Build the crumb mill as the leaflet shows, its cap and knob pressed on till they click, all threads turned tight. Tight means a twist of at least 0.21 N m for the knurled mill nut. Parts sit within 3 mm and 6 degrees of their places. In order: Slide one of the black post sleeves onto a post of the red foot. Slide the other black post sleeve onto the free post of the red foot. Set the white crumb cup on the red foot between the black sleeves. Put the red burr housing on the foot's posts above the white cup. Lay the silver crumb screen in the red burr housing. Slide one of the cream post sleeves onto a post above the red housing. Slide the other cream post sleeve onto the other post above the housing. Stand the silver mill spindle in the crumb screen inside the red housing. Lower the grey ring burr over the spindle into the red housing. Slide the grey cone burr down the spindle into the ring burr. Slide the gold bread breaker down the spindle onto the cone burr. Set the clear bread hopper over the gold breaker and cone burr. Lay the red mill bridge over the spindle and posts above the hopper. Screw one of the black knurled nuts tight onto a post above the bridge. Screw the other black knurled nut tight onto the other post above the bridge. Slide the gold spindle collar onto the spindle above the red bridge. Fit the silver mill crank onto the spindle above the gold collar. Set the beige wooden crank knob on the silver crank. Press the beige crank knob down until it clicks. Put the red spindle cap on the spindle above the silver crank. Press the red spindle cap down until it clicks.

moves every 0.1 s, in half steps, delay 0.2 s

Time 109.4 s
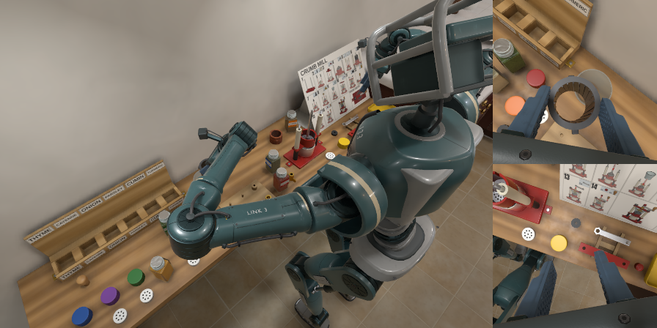C549 R606660481476597508531500595044e689628459 L471668403445579528545500589056e468617319

L596474565500522500500e504462598
L596476565500524500500e510466598
L598476565502524500500e518468598
L598476565502522500500e524470598
L598474565502522500500e532472596
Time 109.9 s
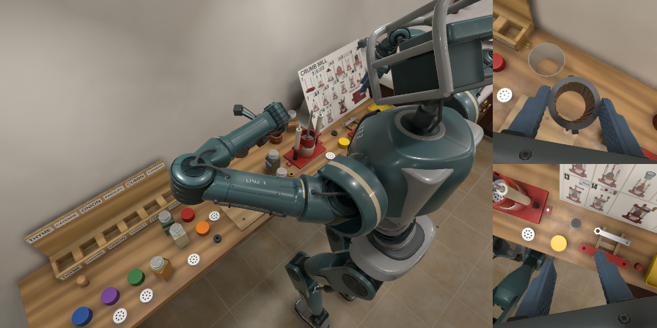C549 R606660481476597508531500595044e689627459 L496662420453579538563500578056e469608345

L598474565500522500500e540474595
L598474565500524500500e545476588
L598476565502524502500e551478584
L598476565502522500500e554482579
L598480565502522500500e558486577
